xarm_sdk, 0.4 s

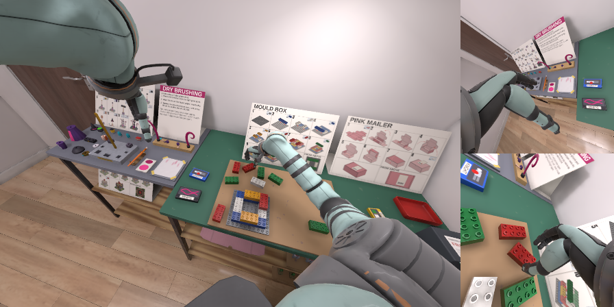R 505 -430 68, -1 1 -100, 100 1 -1, 43, tips 13 11 104, 18 67 105, 3 67 105. L 476 -43 397, 0 0 -100, -100 0 0, 81, tips 13 10 103, 18 -89 104, 3 -90 105. Base. Camera 123 -47 596, 61 -41 -67, -52 -85 5
right.set_servo_cartesian([504.5, -429.6, 68.2, -179.2, -0.4, 90.3])
right.set_gripper_position(455)
right.move_thumb(12.7, 11.5, 104.4)
right.move_index(17.6, 67.1, 105.2)
right.move_middle(3.3, 67.2, 105.2)
left.set_servo_cartesian([475.7, -43.5, 396.8, -180.0, 0.1, -90.0])
left.set_gripper_position(850)
left.move_thumb(12.7, 10.3, 103.3)
left.move_index(17.8, -89.0, 104.3)
left.move_middle(3.5, -89.5, 105.3)
base.move(0.0, 0.0, 0.0)

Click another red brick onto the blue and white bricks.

right.set_servo_cartesian([509.6, -430.8, 65.3, -179.6, 0.0, 89.0])
right.set_gripper_position(456)
right.move_thumb(12.7, 11.3, 104.4)
right.move_index(17.7, 67.3, 105.1)
right.move_middle(3.3, 67.7, 105.1)
left.set_servo_cartesian([475.3, -43.7, 396.9, -180.0, 0.1, -90.0])
